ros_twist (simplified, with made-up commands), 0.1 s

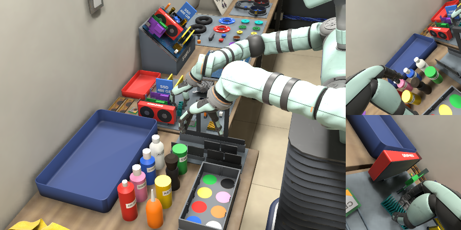R 621 37 26, 0 0 -100, 97 25 0, 11, tips 13 26 104, 17 50 105, 3 50 106. L 425 408 233, -6 0 -100, -100 -1 6, 81, tips 13 10 103, 18 -89 104, 3 -90 105. Base. Camera 216 1151 841, 30 -76 -58, -94 -34 -4

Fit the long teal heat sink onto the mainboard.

right_twist: {linear: {x: -0.002, y: -0.002, z: 0.142}, angular: {x: 0.00, y: 0.00, z: 0.00}}
right_gripper: {position: 0.000}
right_thumb: {thumb_x: 0.000, thumb_y: 0.000, thumb_z: 0.000}
right_index: {index_x: 0.000, index_y: 0.000, index_z: 0.000}
right_middle: {middle_x: 0.000, middle_y: 0.000, middle_z: 0.000}
left_twist: {linear: {x: 0.000, y: 0.000, z: 0.000}, angular: {x: 0.00, y: 0.00, z: 0.00}}
left_gripper: {position: 0.081}
left_thumb: {thumb_x: 0.000, thumb_y: 0.000, thumb_z: 0.000}
left_index: {index_x: 0.000, index_y: 0.000, index_z: 0.000}
left_middle: {middle_x: 0.000, middle_y: 0.000, middle_z: 0.000}
cmd_vel: {linear: {x: 0.000, y: 0.000}, angular: {z: 0.00}}
